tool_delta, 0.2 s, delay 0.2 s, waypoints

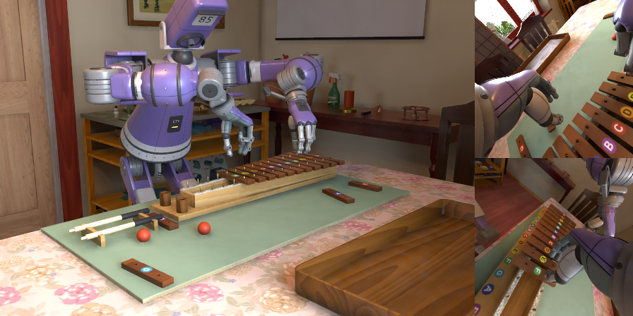R -2 296 1344, 2 100 -3, 73 1 69, 33, tips 15 23 124, 23 71 125, 7 71 126, -10 40 65. L 182 295 1385, 0 100 0, -30 0 95, 35, tips 15 -21 124, 24 -72 125, 6 -72 125, -10 -40 66. Base. Camera 448, 0 23 97, 100 0 0

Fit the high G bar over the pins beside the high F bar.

R500500501500501501499t500501500i500500500m500499500r500500501 L500500500500500501501t500500500i500501500m500501500r500499499 B501497500
